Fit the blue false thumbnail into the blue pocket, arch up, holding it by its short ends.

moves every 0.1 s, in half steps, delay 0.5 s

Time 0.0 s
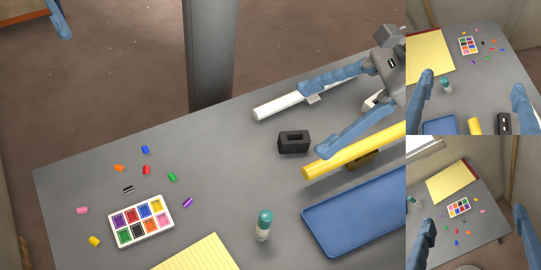C555 R426622378519567429402513485124e365630470 L541640354423563490496510599124e633633423

hold
L490502503502498499500
L476506507505498497500
L453512515509494495500
L431518520514492492460
L406526528519490489460
L388536533523488487460
L380544536524486486460e476456405
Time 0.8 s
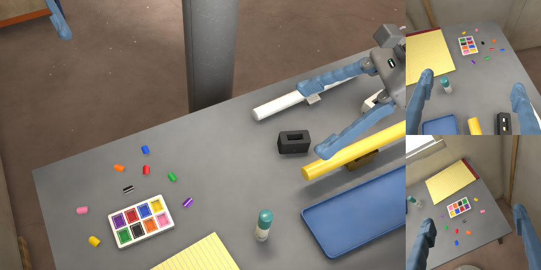C555 R426622378519567429402513485124e365630470 L541640354423564490495510599124e633633423

L385548537523486487460e455488404
L387550536523486487475e429528407
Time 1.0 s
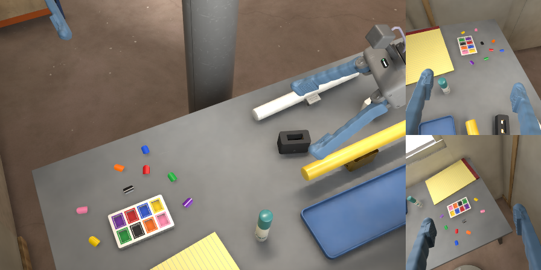C555 R426622378519568429402513485124e366630470 L538641354424565491495508600124e633632422

L386556534524486486500e405562409
L381564537524486486500e385578414
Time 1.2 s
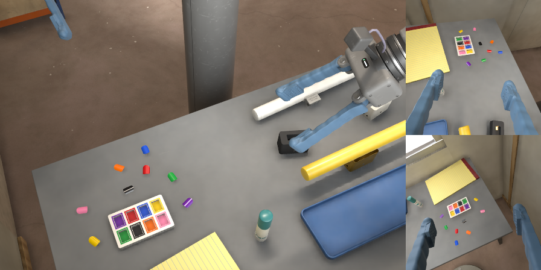C555 R426622378519568429402513485124e366630470 L531643356426567492492503600085e632630418

L381572537525484484500e376582423
L387576536523486484500
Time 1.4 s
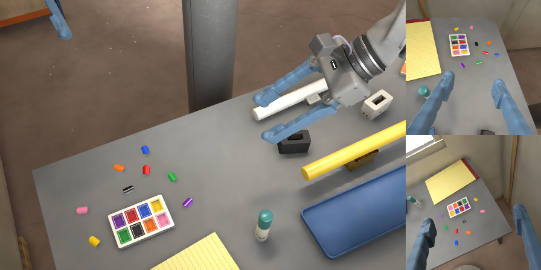C555 R426622378519568429402513486124e365629470 L521646359430571494489497599050e631626410

L402574530522486485500
L420568525519488489500
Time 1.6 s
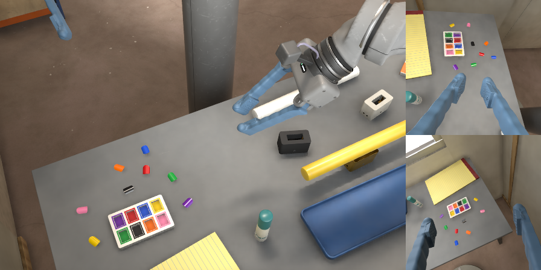C555 R426622378519568429402512486124e366629470 L512650362432574496485491598025e627627402

L437558519516490491500
L456546516512492493500
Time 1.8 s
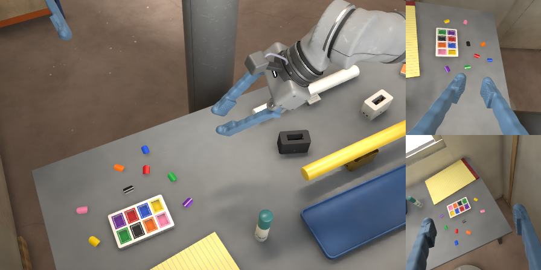C555 R426622378519568429402512486124e366629470 L503655365436576499480484597025e618633395

L471534510
L482522505
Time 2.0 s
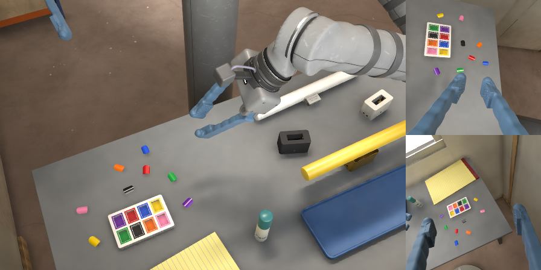C555 R426622378519568429402512486124e365629470 L494661368439579502475479595025e608639390

L490510503502498499500
L497504502
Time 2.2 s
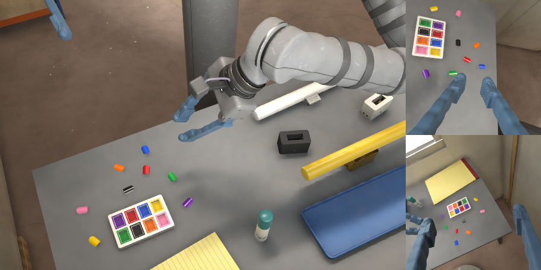C555 R426622378519568429402513486124e365629470 L488666369441581504472475593025e600644387

hold
hold
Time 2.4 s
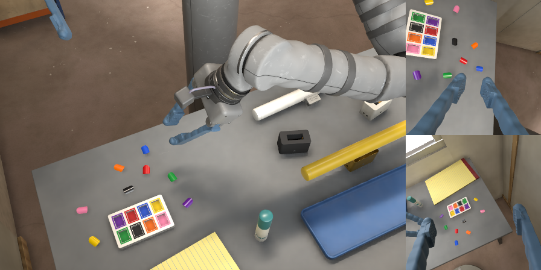C555 R426622378519568429402513486124e365630470 L483670371443582506469472591025e595647386

L489508504498500492500
L476514511496500484500
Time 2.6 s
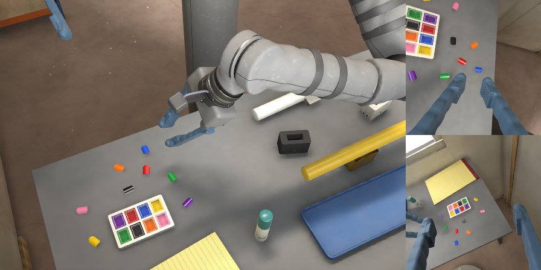C555 R426622378519568429402513485124e366630470 L481673372444583507467470590025e593648385

L460524518494500473500
L451532523492500465500
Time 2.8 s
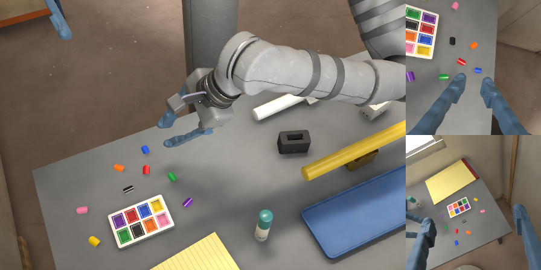C555 R426622378519568429402513485124e365630470 L480674372444583507467470589025e593648385

L448540525490500462500e389460429
L449546524489500460500e387444426
